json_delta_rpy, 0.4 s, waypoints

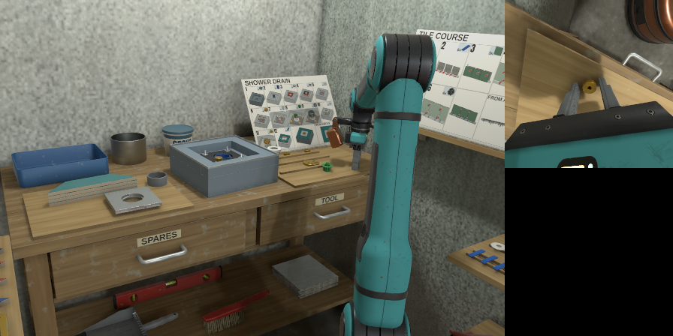R 560 -408 23, 0 0 -100, -62 79 0, 37. Camera -466 682 517, 79 -51 -34, -53 -85 3

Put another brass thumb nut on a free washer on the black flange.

{"arm": {"position": {"x": -0.2, "y": 0.7, "z": -0.1}, "rotation": {"roll": -0.2, "pitch": -0.1, "yaw": 0.0}, "grip": 0.12}}
